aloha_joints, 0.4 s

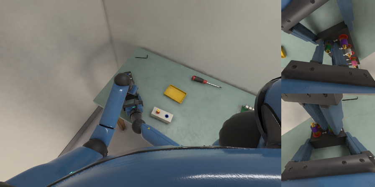R joints -37 -13 92 -72 -37 -98, 496 -58 23, 94 0 -34, 0 -100 0, 90. L joints -32 17 88 2 -87 -7, 520 -72 56, 24 -20 -95, 64 77 0, 26. Torso joints 695. Camera 93 -17 803, 47 -12 -87, -25 -97 0
[-0.561, 0.294, 1.535, 0.042, -1.516, -0.129, 0.27, -0.650, -0.225, 1.598, -1.259, -0.639, -1.704, 0.95, 0.695]

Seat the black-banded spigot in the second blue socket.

[-0.560, 0.304, 1.573, 0.042, -1.563, -0.127, 0.27, -0.648, -0.223, 1.598, -1.242, -0.638, -1.718, 0.85, 0.695]
